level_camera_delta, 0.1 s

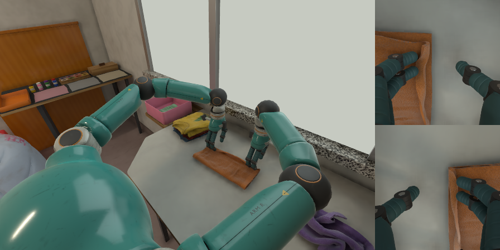R 237 567 549, -2 100 1, -71 0 -71, 52, tips 0 -35 145, 12 34 146, -12 35 147. L 94 568 674, 0 100 0, 69 0 72, 53, tips 0 35 146, 12 -35 146, -12 -35 146. Base. Camera 598, -4 56 83, 100 8 0

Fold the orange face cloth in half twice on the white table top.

R504499505500500500498t500500501i500499500m500499500 L504499504500500500495t500496500i500502500m500502500 B500500500
